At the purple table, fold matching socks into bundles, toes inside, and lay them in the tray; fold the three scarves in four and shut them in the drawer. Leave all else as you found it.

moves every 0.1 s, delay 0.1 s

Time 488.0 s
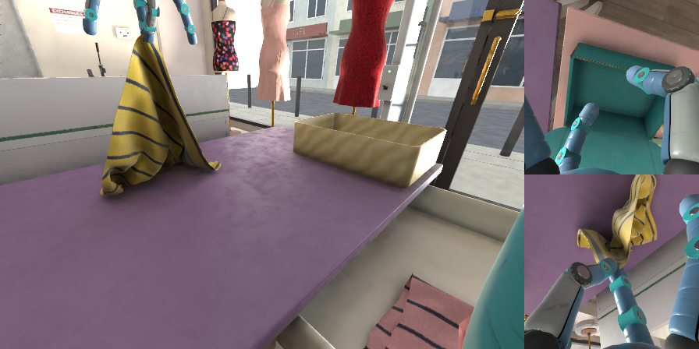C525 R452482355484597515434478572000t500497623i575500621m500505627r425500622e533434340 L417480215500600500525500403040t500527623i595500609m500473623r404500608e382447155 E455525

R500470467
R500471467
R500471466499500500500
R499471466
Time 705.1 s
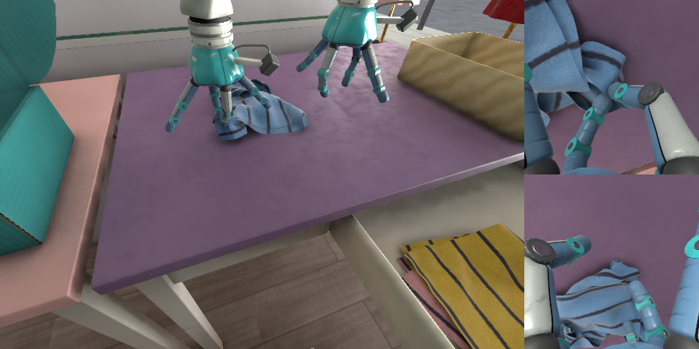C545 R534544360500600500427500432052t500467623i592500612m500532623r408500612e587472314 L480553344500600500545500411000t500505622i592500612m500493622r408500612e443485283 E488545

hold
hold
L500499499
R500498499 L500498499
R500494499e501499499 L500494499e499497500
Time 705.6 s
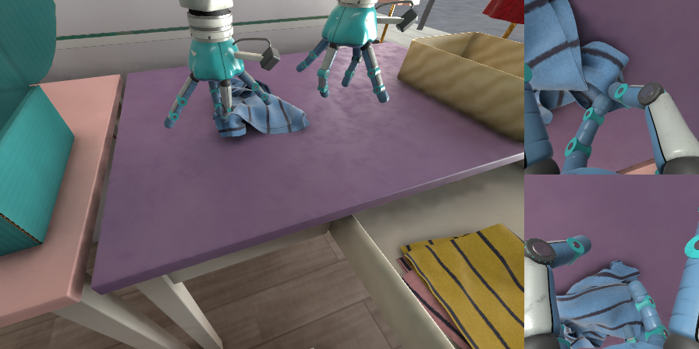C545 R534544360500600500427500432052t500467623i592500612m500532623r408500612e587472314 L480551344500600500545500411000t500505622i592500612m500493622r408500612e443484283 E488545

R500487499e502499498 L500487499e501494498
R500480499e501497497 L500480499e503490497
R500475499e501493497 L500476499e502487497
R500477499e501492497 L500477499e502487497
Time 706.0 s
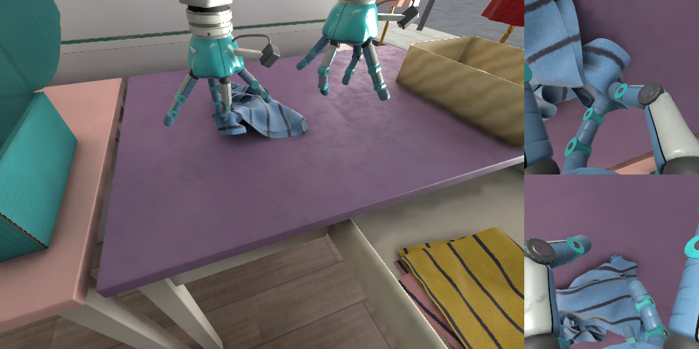C545 R534543360500600500427500432052t500467623i592500612m500532623r408500612e587475313 L480550344500600500545500411000t500505622i592500612m500493622r408500612e443485283 E488545

R500480499e500491497 L500480499e502487497
R500482500e500490498 L500482499e503486497
R500481499e499489498 L500481499e503485497
R500481499e500488498 L500481499e503485498
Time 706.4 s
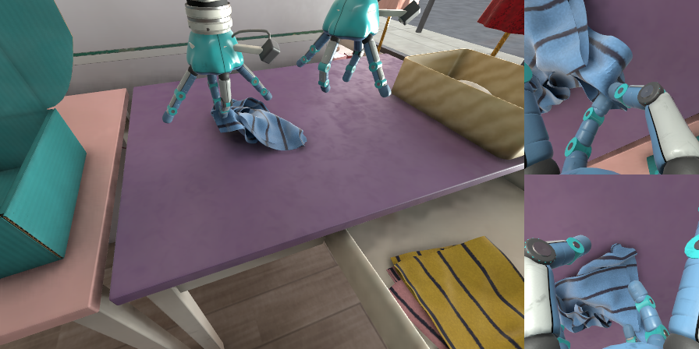C545 R534541360500600500426500432052t500467623i592500612m500532623r408500612e587479312 L480549344500600500545500411000t500505622i592500612m500493622r408500612e444487282 E488545

R500482499e500489498 L500482499e503486498
R501482499e500490498 L500482499e503486498
R501481500e499489498 L501482499e503486498
R500482500e499490498 L501483499e503487497
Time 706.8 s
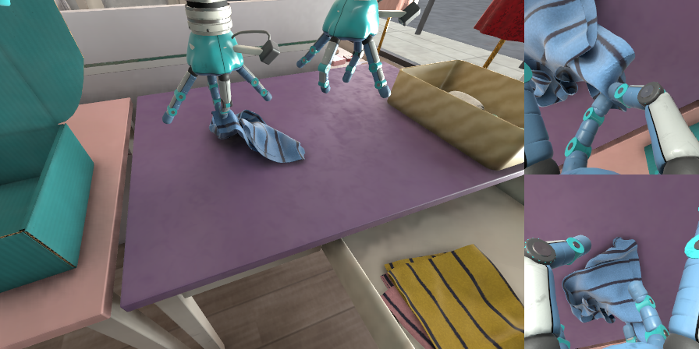C545 R534542360500600500426500432052t500467623i592500612m500532623r408500612e587481312 L480549344500600500545500411000t500505622i592500612m500493622r408500612e445488281 E488545

R500485499e499493497 L500484499e504488497
R500490499e498495496 L500489499e506488496
Re498499497 Le505493496
hold
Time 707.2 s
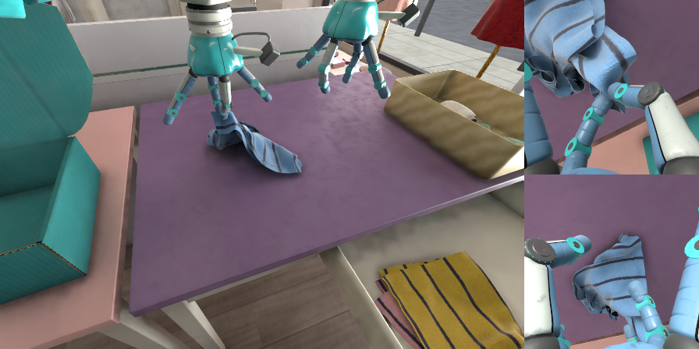C545 R534543361500600500426500432052t500467623i592500612m500532623r408500612e586485311 L480551344500600500545500411000t500505622i592500612m500493622r408500612e447490280 E488545

hold
hold
hold
R504495496 L499486499
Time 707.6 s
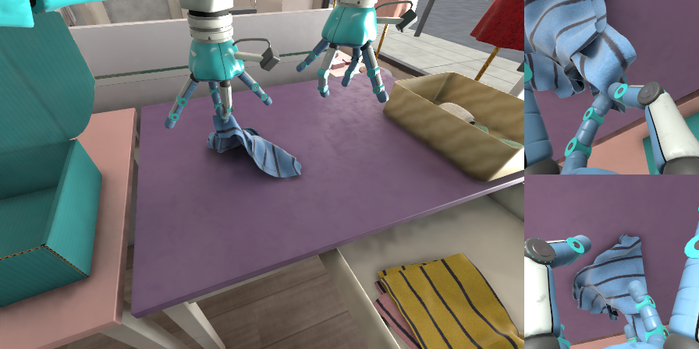C545 R534544360500600500426500432052t500467623i592500612m500532623r408500612e586486310 L481551344500600500545500411000t500505622i592500612m500493622r408500612e448490280 E488545

R509492494 L498475500
R511492494 L497471501501499500500
R510493494500499500500 L498471501
R511493494 L498470501
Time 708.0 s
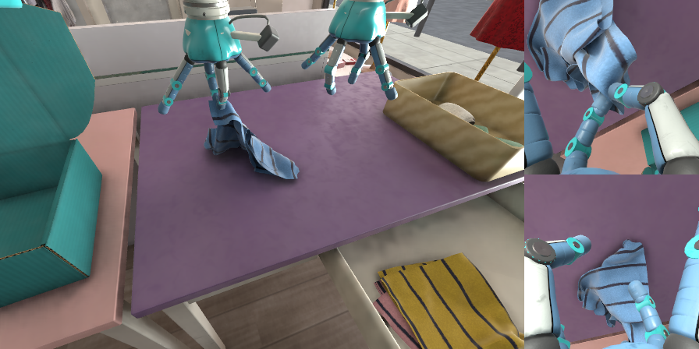C545 R537542359500600500426500432052t500467623i592500612m500532623r408500612e590486310 L480544344500600500545500411000t500505621i592500612m500493622r408500612e445489281 E488545

R510492494 L498470500
R510492494 L498472500
R510492494 L498471501
R511492494 L498471501
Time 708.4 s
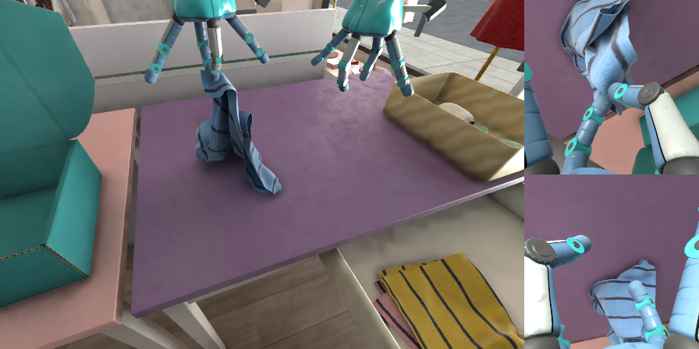C545 R541539357500600500427500432052t500467623i592500612m500532623r408500612e595484308 L479531345500600500545500411000t500505621i592500612m500493622r408500612e442485282 E488545

R511493494 L498471501
R510493494 L498472500
R509493494 L498472499
R507495495 L498472496501500501500
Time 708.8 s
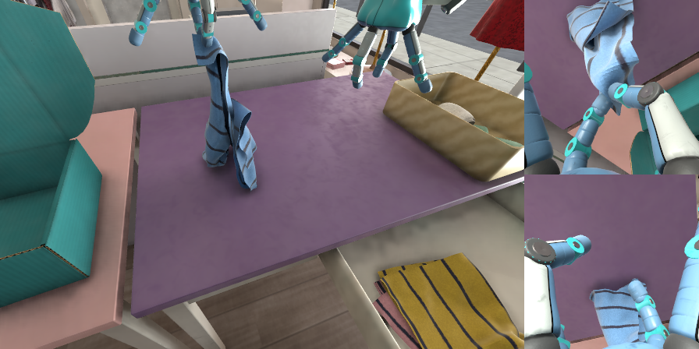C545 R546537355500600500427500432052t500467623i592500612m500532623r408500612e600483306 L478519346500600500545500411000t500505621i592500612m500493622r408500612e442479284 E488545

R505497496 L499472493502500501500
R504498497 L499473492503500501500
R504499497 L499473492503499501500e490493502
R504499496 L499473492503500501500e488488503
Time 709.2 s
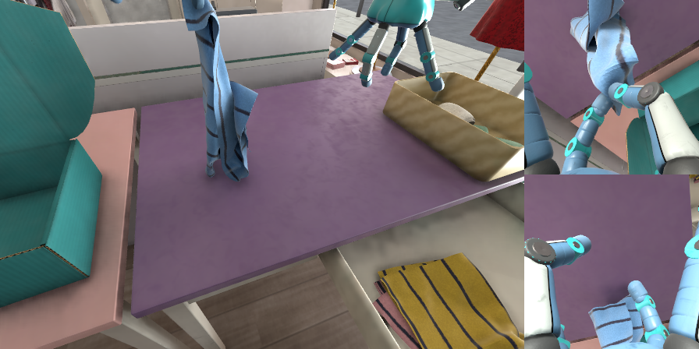C545 R548536353500600500427500432052t500467623i592500612m500532623r408500612e603483305 L477507344499600503545504411000t500505621i592500612m500493622r408500612e440477285 E488545

R504498496 L499472491503500501500e489487503
R504498497 L500472491502500501500e491485502
R504499497 L500473491502500501500e492482503
R504498497 L500473492503500501500e489480502
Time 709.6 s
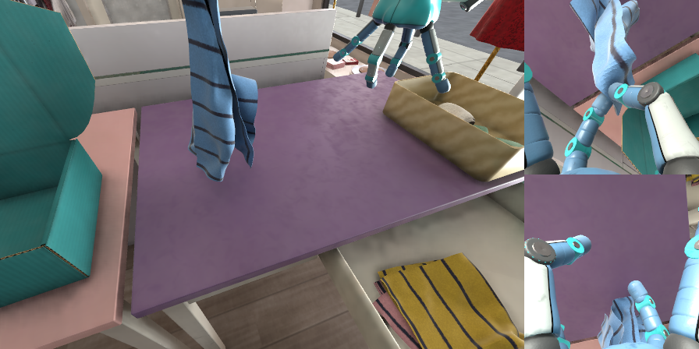C545 R550536352500600500427500432052t500467623i592500612m500532623r408500612e605483304 L477496341497600507546508411000t500505621i592500612m500493622r408500612e435471286 E488545

R504498496 L499473491503500501500e489478502
R504499496 L499472491503500501500e490477501
R504499496e502500499 L499472491503500501500e492477500
R504499496 L499473491502500501500e493478499
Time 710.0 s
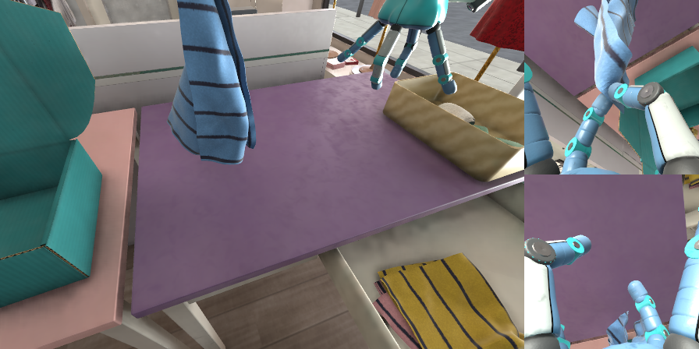C545 R552536351500600500427500432052t500467623i592500612m500532623r408500612e606482303 L476484338495599512545513412000t500505621i592500612m500493622r408500612e430461287 E488545

R504498497 L499472492502500501500e495479498
R504498497 L500472492503500501500e496477498
R504498497 L500472491503500501500e495476497
R504498496 L499472491503500501500e495477496
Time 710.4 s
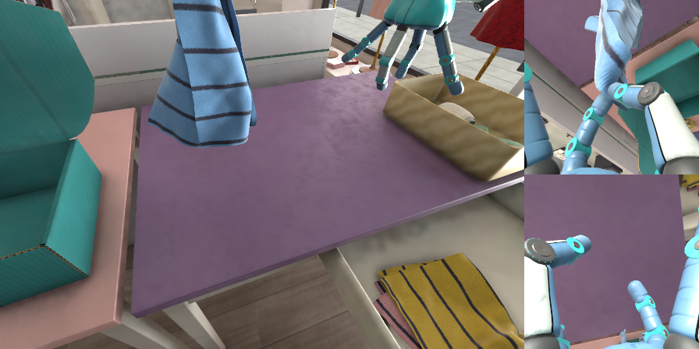C545 R554536350500600500427500432052t500467623i592500612m500532623r408500612e608482302 L476473335494599516545517412000t500505622i592500612m500493622r408500612e427451286 E488545

R504499496 L499474492502500501500e498478496
L500484495501500501500e499486497
hold
hold
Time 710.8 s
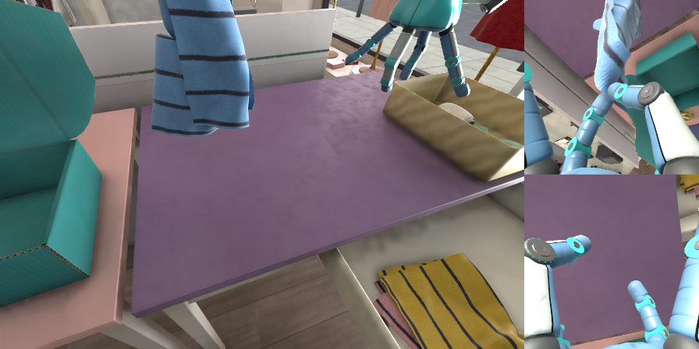C545 R555536349500600500427500432052t500467623i592500612m500532623r408500612e610482302 L475463332492598519545521413000t500505622i592500612m500493622r408500612e426443285 E488545

L500499499
R500498499 E501499
E507484
E517457
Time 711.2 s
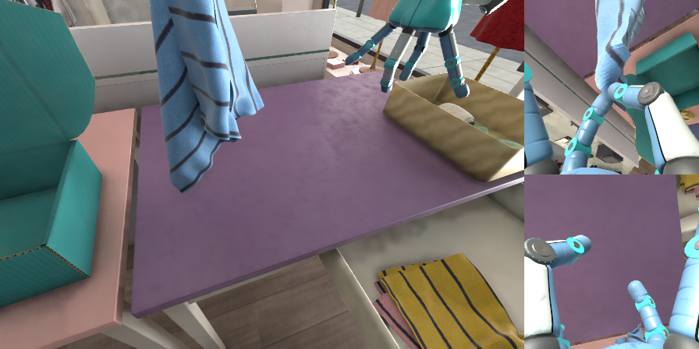C545 R555536349500600500427500432052t500467623i592500612m500532623r408500612e610482301 L475463332492598519545521413000t500505622i592500612m500493622r408500612e426443285 E488545

E527430
E532418
E528428
hold
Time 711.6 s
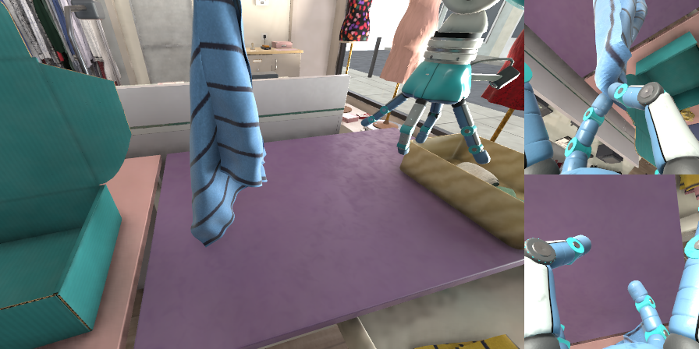C531 R566541340500600500421500439052t500467623i592500612m500532623r408500612e616487287 L485468331494598520536521409000t500505622i592500612m500493622r408500612e432447288 E493531

hold
hold
hold
hold
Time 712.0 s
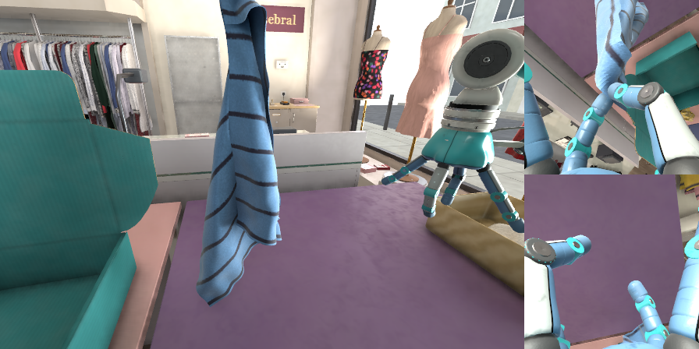C523 R572544334500600500417500444052t500467623i592500612m500532623r408500612e619490279 L491471330495598520531521407000t500505622i592500612m500493622r408500612e435451291 E497522

hold
hold
hold
hold
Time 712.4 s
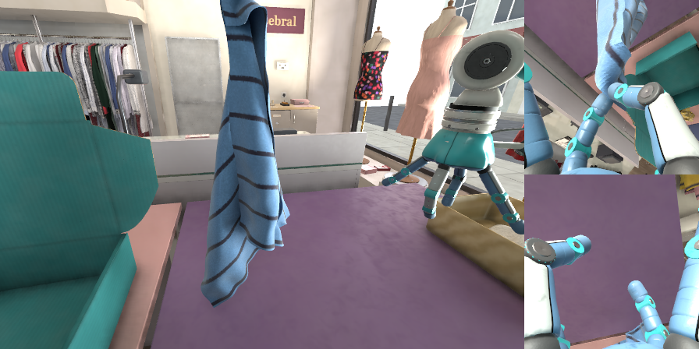C522 R572544334500600500417500444052t500467623i592500612m500532623r408500612e619490279 L491472330495598520530521407000t500505622i592500612m500493622r408500612e435451291 E497522

hold
hold
hold
hold
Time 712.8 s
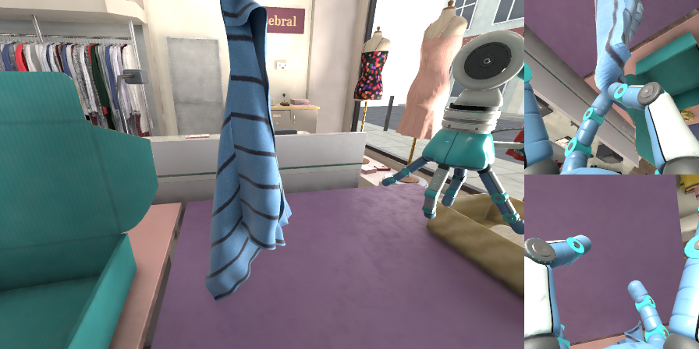C522 R573544334500600500417500444052t500467623i592500612m500532623r408500612e619490279 L491472330495598520530521407000t500505622i592500612m500493622r408500612e435451291 E497522

hold
hold
hold
hold
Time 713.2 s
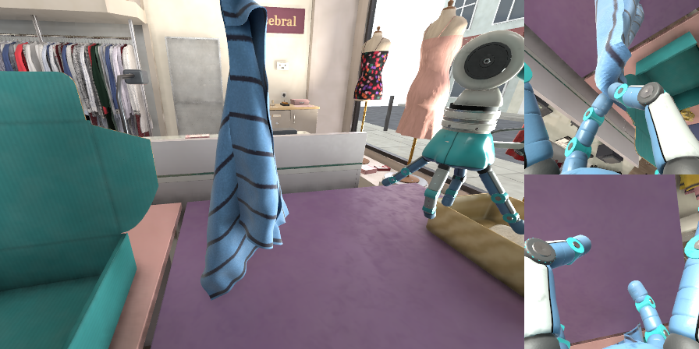C522 R573544334500600500417500444052t500467623i592500612m500532623r408500612e619490279 L491472330495598520530521407000t500505622i592500612m500493622r408500612e435451291 E497522

hold
hold
hold
hold
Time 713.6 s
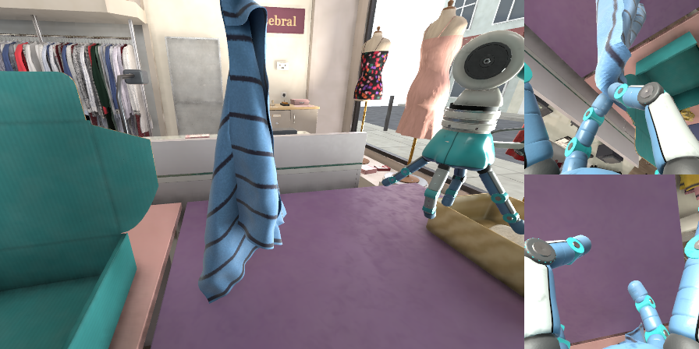C522 R573544334500600500417500444052t500467623i592500612m500532623r408500612e619490279 L491472330495598520530521407000t500505622i592500612m500493622r408500612e435451291 E497522

hold
hold
hold
hold
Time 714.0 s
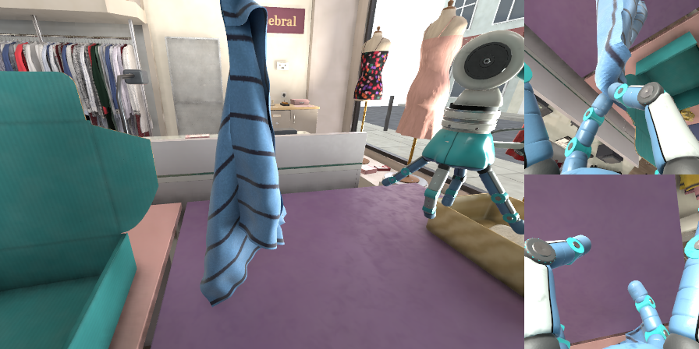C522 R573544334500600500417500444052t500467623i592500612m500532623r408500612e619490279 L491472330495598520530521407000t500505622i592500612m500493622r408500612e435451291 E497522

hold
hold
hold
hold
